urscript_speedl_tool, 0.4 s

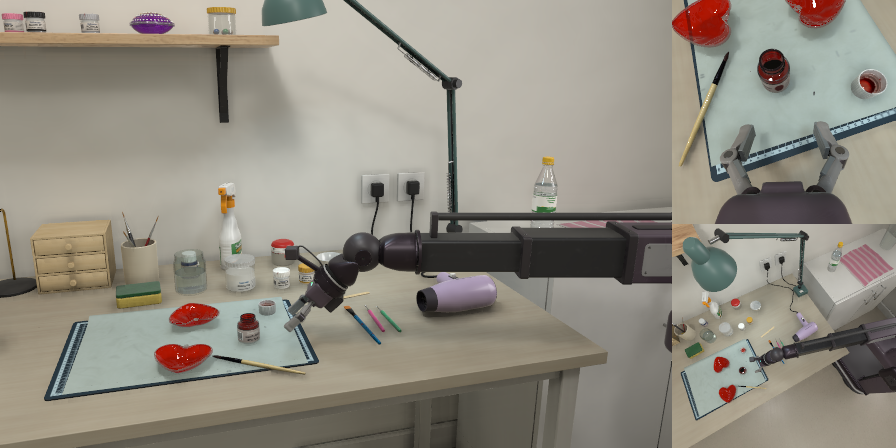R -91 467 1015, -71 70 1, 1 0 100, 63. Camera 508, 0 26 96, 100 0 0

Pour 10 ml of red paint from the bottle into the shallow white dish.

speedl(in_tool([-0.010, 0.001, 0.011, 0.00, 0.01, 0.00]), a=5)
rq_move(26)
